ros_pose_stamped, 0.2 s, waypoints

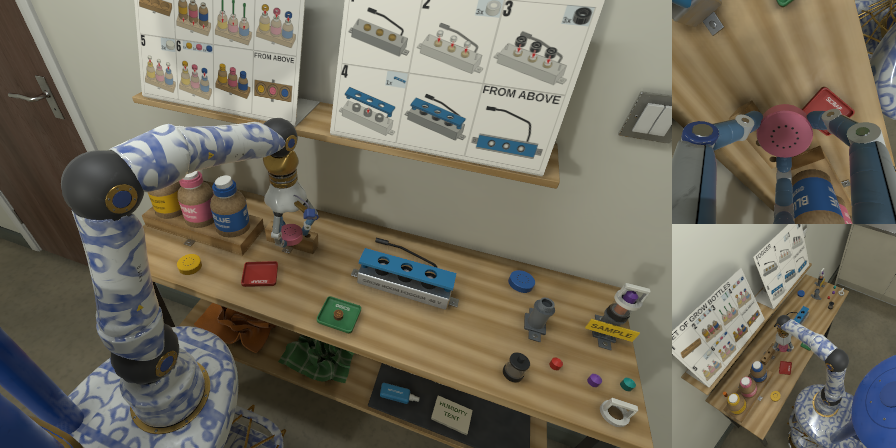R 425 -112 122, 2 -1 -100, -50 86 -2, 50, tips 0 -33 146, 29 18 146, -27 16 146. Base. Camera -172 -458 747, 70 27 -66, 36 -93 0
pose: {position: {x: 0.4250, y: -0.1125, z: 0.1217}, orientation: {x: -0.261, y: 0.965, z: -0.008, w: 0.009}}
gripper: {position: 0.0500}
thumb: {thumb_x: 0.0000, thumb_y: -0.0329, thumb_z: 0.1461}
index: {index_x: 0.0293, index_y: 0.0182, index_z: 0.1461}
middle: {middle_x: -0.0273, middle_y: 0.0157, middle_z: 0.1460}
base: {forward: 0.0000, left: 0.0000, turn_left: 0.000}

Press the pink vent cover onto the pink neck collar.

pose: {position: {x: 0.4291, y: -0.0679, z: 0.1517}, orientation: {x: -0.260, y: 0.966, z: -0.005, w: 0.003}}
gripper: {position: 0.0361}
thumb: {thumb_x: 0.0000, thumb_y: -0.0016, thumb_z: 0.1319}
index: {index_x: -0.0082, index_y: -0.0049, index_z: 0.1235}
middle: {middle_x: 0.0086, middle_y: -0.0055, middle_z: 0.1236}
base: {forward: 0.0000, left: 0.0004, turn_left: 0.000}
